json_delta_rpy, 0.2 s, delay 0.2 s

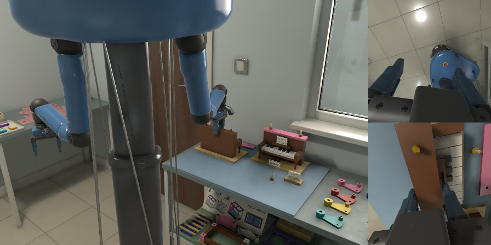R 491 -412 883, 0 0 -100, 71 -71 0, 47. L 310 440 899, 0 0 -100, 30 -95 0, 94. Base. Camera -1088 -81 1563, 93 -8 -37, -9 -100 -1

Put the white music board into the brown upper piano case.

{"right": {"position": {"x": -4.5, "y": -3.1, "z": 22.1}, "rotation": {"roll": 0.0, "pitch": 0.0, "yaw": -1.0}}}
